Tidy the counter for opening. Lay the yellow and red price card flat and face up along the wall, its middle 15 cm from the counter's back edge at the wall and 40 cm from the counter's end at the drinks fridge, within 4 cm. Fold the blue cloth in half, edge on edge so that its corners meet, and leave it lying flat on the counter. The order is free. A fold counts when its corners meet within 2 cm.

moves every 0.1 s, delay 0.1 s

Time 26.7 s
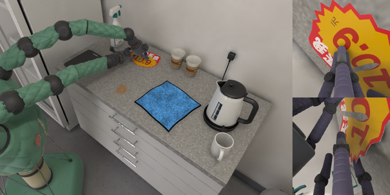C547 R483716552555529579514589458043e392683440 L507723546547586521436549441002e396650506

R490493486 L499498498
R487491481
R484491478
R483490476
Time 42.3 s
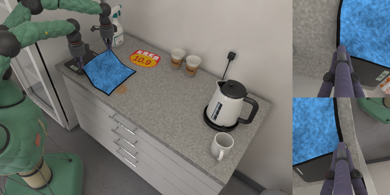C547 R413701498500600500463500407006e373617422 L447701543500600501514501401005e368618511

hold
R504498494502500501500 L504497496502499501500
R509498490504500501500 L509498491504499502500
R516498484507499501500 L516498485506498503500
R520499480509499502500 L520499481509498505500
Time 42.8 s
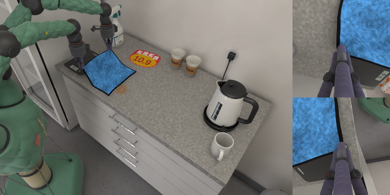C547 R414701497499600502463501407006e374616421 L448701542499600502514502401005e369618510

R524500476512498502500 L524499479511498506500
R527501474514499503500 L527501477513498507500
R529504472516499503500 L529504476514498507500
R530507472517499503500 L530508475515499507500
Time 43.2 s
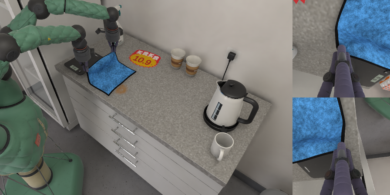C547 R422701490497599514464512407006e378613411 L456701536492599513516514402005e377622505

R530511473517499503500 L530511476515500508500
R529514474518499504500 L529514476516500508500
R528517475518500504500 L528517478516500508500
R526520476518500504500 L526520478516500508500
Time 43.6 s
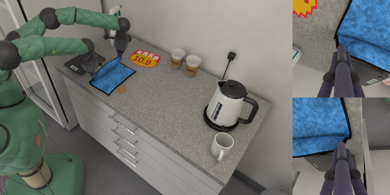C547 R432704482492594533464528411006e385613400 L466704528483594528515531406005e390631497

R524522477518500504500 L524522480515500508500
R522524479517500503500 L521524482514500507500
R518523481515500503500 L518523485513500506500
R514522484513500502500 L515521488511500505500
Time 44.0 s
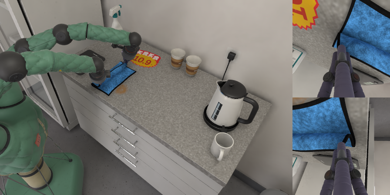C547 R441712475488585551462544418006e392617391 L474712522474587543511547412005e403647487

R510518488510500502500 L511516491509501504500
R507514491507500501500 L507512493507501503500
R504508494504500501500 L503507496
hold
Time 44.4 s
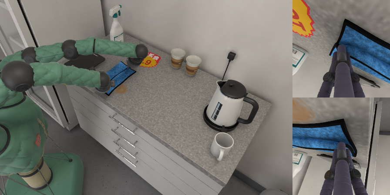C547 R445719471487578561461553424006e397622386 L479718518470580552508556418005e410662479

hold
hold
hold
R498499499500499500514 L498498501500500500515
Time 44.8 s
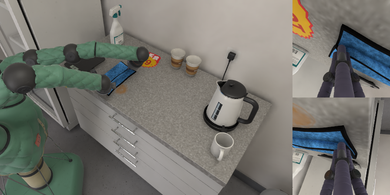C547 R446720470486577563461554425006e398623386 L480719518469579553508558419005e411665478

R498498499 L498497501
R497497499 L498496501
R498495498500500501517 L498494500500500499518
R499487495 L498488496
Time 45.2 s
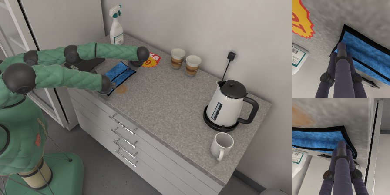C547 R446720470486577562461554425016e398623386 L480719518469579553508558419021e411667478

R499478492499500500511 L499479493499501499509
R495466492495500499500 L497466493496501497500
R488457494490499498514 L491457496492500495514
R481456502485500496500 L483456505488500493500
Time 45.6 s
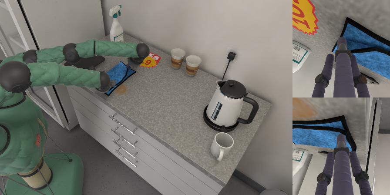C547 R445713468486578560461552424035e396620384 L481712516471581551508556417035e411664477

R475462509482500496515 L476462512485500492516
R472468515479500495500 L472468517482500491500
R470471518478499495515 L469470520481500489515
R469470519477499495500 L468470522480500489500
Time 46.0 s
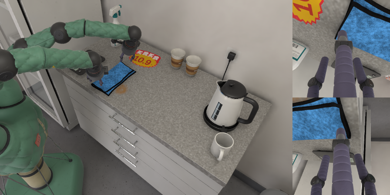C547 R438700471490590543463537415058e387611387 L474700520479590537512540409058e401642487

R467471520477500495513 L466469523480500488514
R468471520477500495500 L467470522480500489500
R469472519478500495508 L469471521480500489508
R473475516480500495500 L473475518483500491500
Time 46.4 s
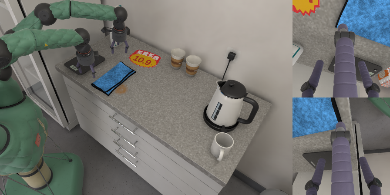C547 R427691478495598519465516407078e379608398 L463691528491598516516517403079e385625499

R478479513484500496500 L478479515486500492500
R485485508489500497500 L485485509491500495500
L492491504495500497500
hold
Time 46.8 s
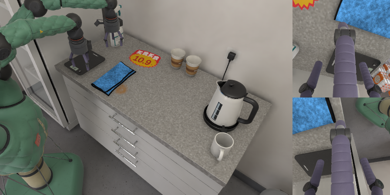C547 R421685482500600501466501406082e374608408 L456685533500600501517501401082e374618505

hold
hold
hold
hold
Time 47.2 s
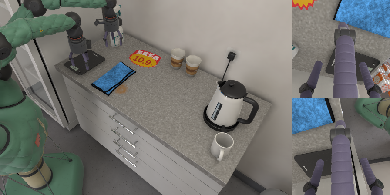C547 R420685483500600500466500406082e374609409 L456685533500600500517500401082e373618506

hold
L499498499
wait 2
R503504497500500500491 L504503496500500500491
R509510496500500500474 L509509492500500500474
R517519493 L516518486
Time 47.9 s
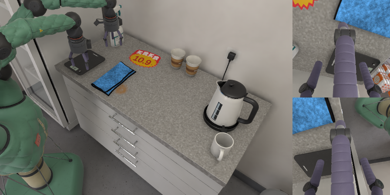C547 R420685483500600500466500406082e374609409 L456685533500600500517500401082e373618506

R523525491500500500460 L521525482500500500460
R529531488500500500460 L526531478500500500460
R533536487500500500460 L529535475500500500460
R536540485500500500461 L531539473500500500464
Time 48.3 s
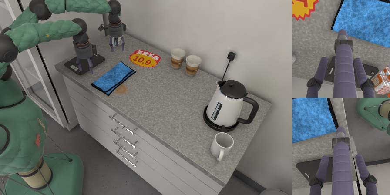C547 R427693480500600500466500406051e379612410 L463693529500600500517500401049e379622504

R536542486500500500469 L532541473500500500471
R532543487 L529542475
R526543489 L524543479
R518540491 L517540485
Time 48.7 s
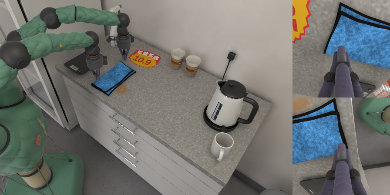C547 R439707476499600500466499406002e387620411 L474707520499600500517500401002e389632501

R512535494 L511535490
R507527496 L506527494
R503519497 L503519496
R501510498 L501510497
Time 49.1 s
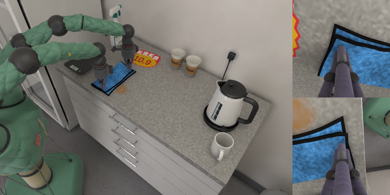C547 R445720474499600499466499406002e392627412 L479719517499600500517500401002e395640499

hold
hold
hold
L499500499
